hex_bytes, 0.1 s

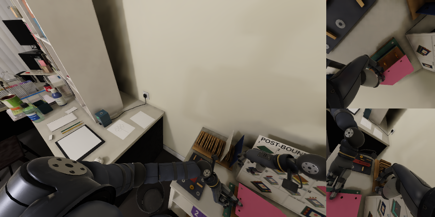R 387 539 216, 0 100 0, -56 1 83, 16, tips 15 31 124, 23 62 125, 7 63 126, -10 40 66, -21 39 59. L 345 656 105, 78 5 -62, 4 -100 -4, 0, tips 15 -41 124, 23 -53 125, 6 -51 125, -10 -43 56, -22 -42 51. Base. Camera 739, 0 64 77, 100 0 0

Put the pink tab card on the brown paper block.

800800800800800800D448008008008008008008008008008008008008008008007FF7E3805800800800FFF800800800800800800800800800800800800800800800800800800
